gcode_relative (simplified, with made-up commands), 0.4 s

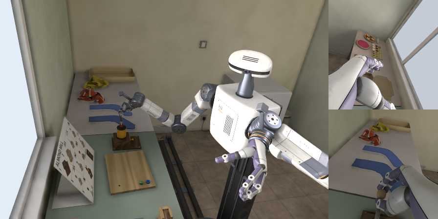R 483 -596 196, 46 -17 -87, -32 -95 2, 17, tips 15 30 124, 23 61 125, 6 62 125, -10 43 56, -22 42 51. L 452 436 572, 92 -6 -39, -3 -100 7, 96, tips 15 12 123, 21 -106 124, 4 -106 125, -13 -107 122, -28 -104 102. Base. Camera 858 826 1040, -38 -79 -48, -92 40 8

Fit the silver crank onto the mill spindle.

T1 G91 G1 X-0.4 Y1.1 Z-8.2 A0.0 B0.0 C0.0 S1.7
